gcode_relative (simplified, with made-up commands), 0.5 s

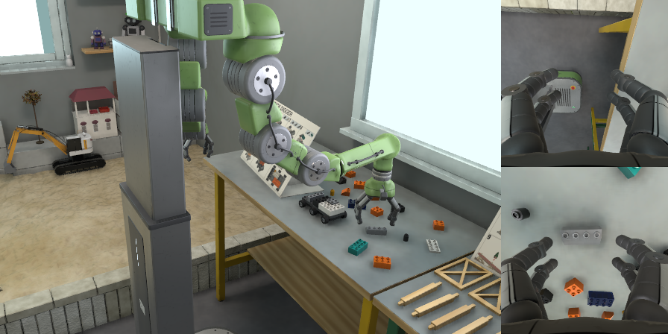R 569 -177 44, 0 0 -100, -82 57 0, 87, tips 18 -52 146, 18 51 146, -18 51 147, -18 -51 147. L 238 523 79, 0 0 -100, 100 2 0, 72, tips 18 44 147, 18 -44 146, -18 -43 147, -18 43 147. Base. Camera -450 -1112 798, 46 79 -40, 87 -49 2

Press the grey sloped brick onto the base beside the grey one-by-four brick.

T1 G91 G1 X4.9 Y-0.4 Z-7.2 A0.0 B0.0 C0.0 S65.1
T1 M100 (thumb) 0.0 12.3 0.0
T1 M100 (index) 0.0 -11.8 0.0
T1 M100 (middle) 0.0 -10.7 0.1
T1 M100 (ring) 0.0 12.6 0.0
T2 G91 G1 X0.0 Y0.0 Z0.0 A0.0 B0.0 C0.0 S71.8
